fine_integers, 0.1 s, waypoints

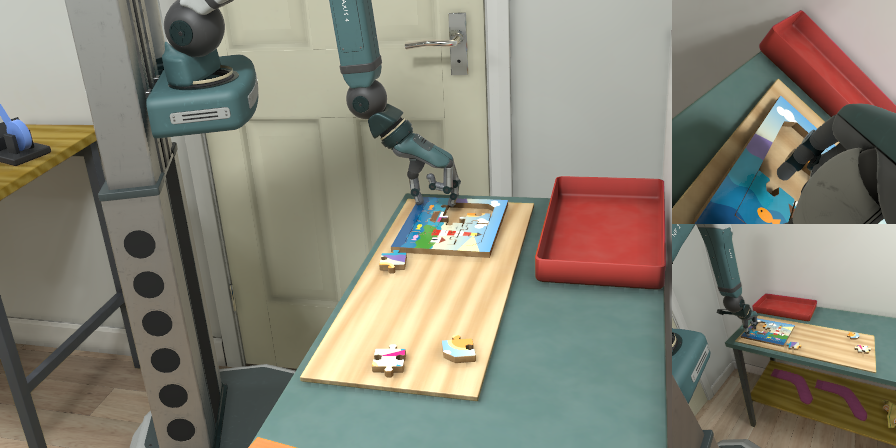R 485 -152 35, 1 0 -100, 92 -38 1, 31, tips 15 15 124, 15 78 126, 6 44 69. Camera 304 -1659 699, -1 91 -42, 99 -4 -10
48495,-15174,3540,26058,17463,228,3055,1518,1497,12446,1516,7753,12589,645,4351,6938

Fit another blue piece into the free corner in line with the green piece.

48484,-15192,3444,26052,17460,237,4521,1518,319,12398,1518,8486,12586,645,4351,7337
